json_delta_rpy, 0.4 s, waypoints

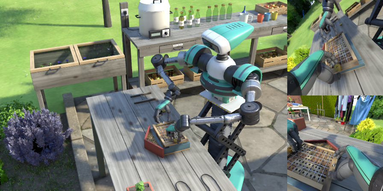R 424 -91 97, 21 46 -86, 95 -30 8, 52, tips 15 13 124, 24 80 125, 6 80 125, -10 40 66, -21 39 60. L 486 104 102, 1 1 -100, 12 99 1, 34, tips 15 -22 125, 23 -72 126, 6 -71 126, -10 -41 63, -22 -40 57. Base. Camera 1414 1174 1263, -48 -71 -52, -82 57 -4

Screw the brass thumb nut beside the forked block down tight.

{"right": {"position": {"x": 0.0, "y": -0.3, "z": -6.7}, "rotation": {"roll": -0.5, "pitch": -0.3, "yaw": -0.2}, "grip": 0.56, "thumb": {"thumb_x": -5.9, "thumb_y": -1.3, "thumb_z": -0.2}, "index": {"index_x": 0.0, "index_y": -0.3, "index_z": 0.5}, "middle": {"middle_x": -0.1, "middle_y": 0.1, "middle_z": 0.8}, "ring": {"ring_x": -0.1, "ring_y": 0.7, "ring_z": -0.4}, "little": {"little_x": 0.3, "little_y": 0.0, "little_z": 0.6}}, "left": {"position": {"x": -0.1, "y": -0.5, "z": 0.8}, "rotation": {"roll": -0.6, "pitch": 0.3, "yaw": 41.3}, "grip": 0.35, "thumb": {"thumb_x": 0.1, "thumb_y": -0.1, "thumb_z": 0.0}, "index": {"index_x": 0.0, "index_y": 0.5, "index_z": 0.1}, "middle": {"middle_x": 0.0, "middle_y": -0.5, "middle_z": 0.0}, "ring": {"ring_x": 0.0, "ring_y": 0.0, "ring_z": 2.0}, "little": {"little_x": 0.1, "little_y": 0.1, "little_z": 1.5}}, "base": {"forward": 0.0, "left": 0.1, "turn_left": 0.0}}
